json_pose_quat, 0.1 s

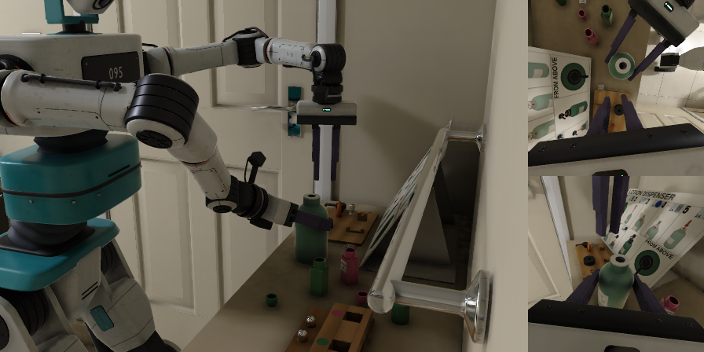R 500 170 93, 55 72 -42, 79 -61 0, 73. L 515 244 175, 0 -1 -100, -99 -14 0, 26. Base. Camera 674 -901 503, -25 93 -28, 97 25 -1
{"right": {"position": [0.500, 0.170, 0.093], "rotation": [0.237, -0.756, -0.374, -0.482], "gripper": 0.073}, "left": {"position": [0.515, 0.244, 0.175], "rotation": [0.003, 0.754, -0.657, 0.001], "gripper": 0.026}, "base": [0.000, 0.000, 0.000]}

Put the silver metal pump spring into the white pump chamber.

{"right": {"position": [0.501, 0.171, 0.092], "rotation": [0.237, -0.757, -0.374, -0.481], "gripper": 0.063}, "left": {"position": [0.526, 0.291, 0.164], "rotation": [0.000, 0.803, -0.596, 0.001]}}
